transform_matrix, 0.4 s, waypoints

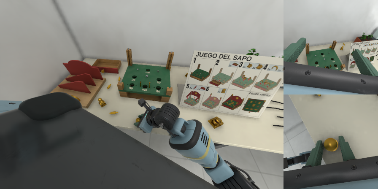R 351 146 25, 0 58 -82, 100 0 -1, 37. L 357 302 536, 95 -13 -29, -13 -99 1, 110. Base. Camera 181 36 502, 55 29 -78, 47 -88 0
right matrix: 0.002 1.000 -0.005 0.351 0.817 0.001 0.576 0.146 0.576 -0.005 -0.817 0.025; gripper: 0.037
left matrix: 0.290 -0.130 0.948 0.357 -0.024 -0.991 -0.129 0.302 0.957 0.015 -0.291 0.536; gripper: 0.110
base: 0.000 0.000 0.000

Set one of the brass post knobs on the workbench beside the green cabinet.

right matrix: -0.003 1.000 0.001 0.350 0.815 0.001 0.580 0.146 0.580 0.003 -0.815 0.025; gripper: 0.000
